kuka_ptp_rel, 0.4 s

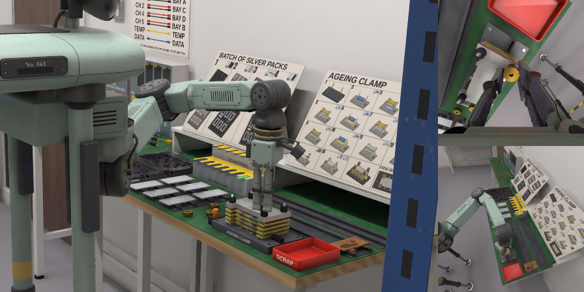R joints -42 103 71 123 69 98 -24, 569 -144 912, 0 0 -100, -88 -47 0, 24. Torso joints 584. Base. Camera -547 -1298 1424, 63 74 -23, 77 -64 4

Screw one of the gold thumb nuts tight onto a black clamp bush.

PTP_REL {A1 0.32, A2 -0.20, A3 -0.02, A4 -0.05, A5 0.09, A6 0.24, A7 51.06}
GRIP(16.8)
